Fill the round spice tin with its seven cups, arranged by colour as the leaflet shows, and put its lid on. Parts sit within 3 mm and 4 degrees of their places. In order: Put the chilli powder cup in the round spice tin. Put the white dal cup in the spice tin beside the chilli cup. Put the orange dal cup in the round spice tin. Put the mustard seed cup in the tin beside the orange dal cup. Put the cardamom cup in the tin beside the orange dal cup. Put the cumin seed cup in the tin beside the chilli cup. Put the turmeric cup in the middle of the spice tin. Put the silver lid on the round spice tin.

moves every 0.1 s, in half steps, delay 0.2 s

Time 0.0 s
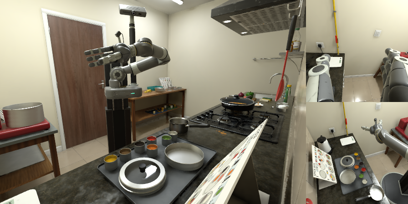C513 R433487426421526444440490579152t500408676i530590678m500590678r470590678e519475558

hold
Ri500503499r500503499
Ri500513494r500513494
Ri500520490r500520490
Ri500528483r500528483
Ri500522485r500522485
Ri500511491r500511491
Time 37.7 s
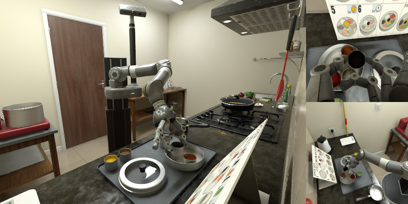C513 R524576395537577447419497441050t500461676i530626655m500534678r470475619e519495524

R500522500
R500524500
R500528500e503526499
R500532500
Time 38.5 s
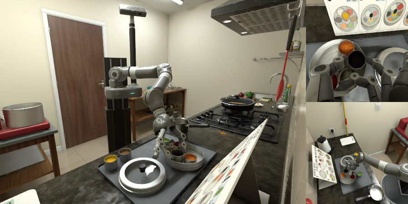C513 R524587395537577447419497441050t500461676i530626655m500534678r470475619e520503523

hold
Rt500490500m500510500
Rt500485500
Rt500483500m500511501
Rt500494500m500508500
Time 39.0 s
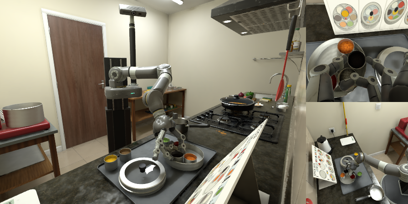C513 R524588395537576447419497441061t500455676i530626655m500540678r470475619e520503523

Rt500502500m500503500
Rt500506500m500500499
Rm500498499
R500500500
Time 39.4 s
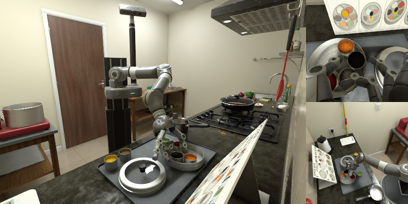C513 R524587395537576447419497441073t500450676i530626655m500546679r470475619e520503523

hold
hold
R500488500500502500500
R499472504498504499500
R495452520498508499500
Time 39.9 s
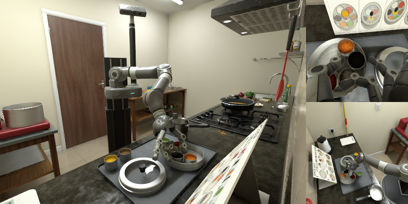C513 R524587395536576447419497441069t500453676i530626655m500544678r470475619e520502523

R491444539496510499500
R483462568496514499500e518476582
R477488591497516497500e520494602
R475500602495516496500e515502609
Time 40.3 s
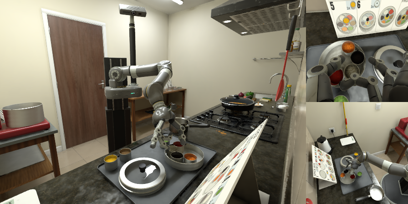C513 R522577403533575442415497448069t500453676i530626655m500544678r470475619e522496535

R473502603494516498500e509500615
R475510595496516499500e504508611
R480518582496514499500
R486524552498510499500
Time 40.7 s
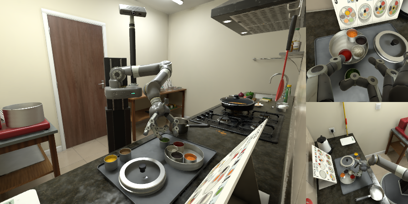C513 R516577425528572436409498458069t500453676i530626655m500544678r470475619e524496559

R491526525500508500500
R495516507
hold
hold
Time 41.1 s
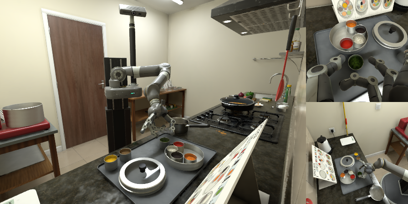C513 R514582432524571433407498464068t500453676i530626655m500544678r470475619e524500568

R500508500
R500518500
R502528501
R500532500
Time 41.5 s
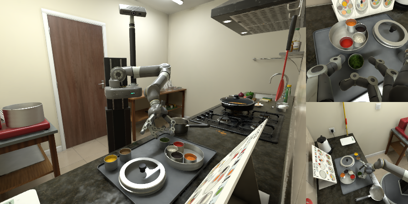C513 R514584433524571434407498464068t500453676i530626655m500544678r470475619e524502568

R500526500
R499520502
R500510500
hold
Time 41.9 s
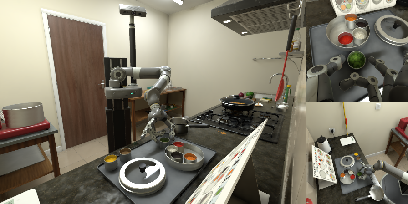C513 R514590433524571434407498464068t500453676i530626655m500544678r470475619e524507568

hold
hold
Rt500509500m500491500
hold
Rt500507500m500491500
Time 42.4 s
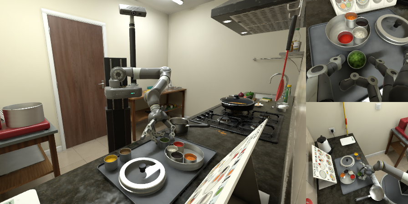C513 R514590433524571434407498464066t500454676i530626655m500543678r470475619e524507567

Rm500494500
Rt500503500m500494500
Rt500504500m500491500
Rt500505499m500491499
Rt500507499m500490499
Rm500488498
Rt500509498m500488497
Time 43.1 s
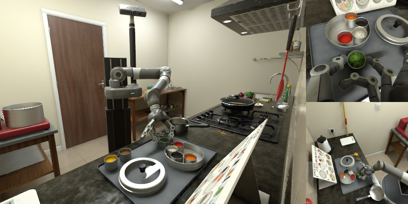C513 R514590433524571434407498464051t500460676i530626655m500534679r470475619e524507567

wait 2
R500490500
R500474500500502500500
R500450500500506500500
R503432499500508500500
R515426488500512500500
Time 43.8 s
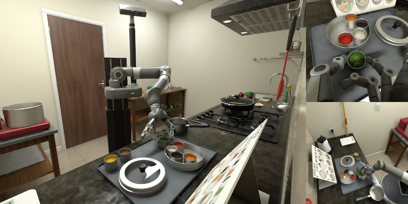C513 R514586433523571433406498465051t500461676i530626655m500535679r470475619e524501568

R530432474500518500500
R549456458500520500500
R561484445500520500500e489440447
R560498449499518502500e485442433
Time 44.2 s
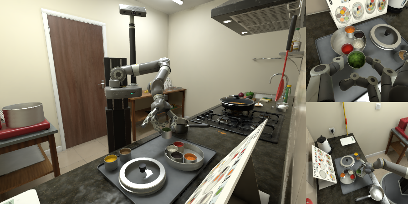C513 R518571429516571431403498475051t500461676i530626655m500535679r470475619e521482565

R551496456500516500500e486454442
R547494463499512497500e502506469
R547498463498512499500e522566493
R553502457500516500500
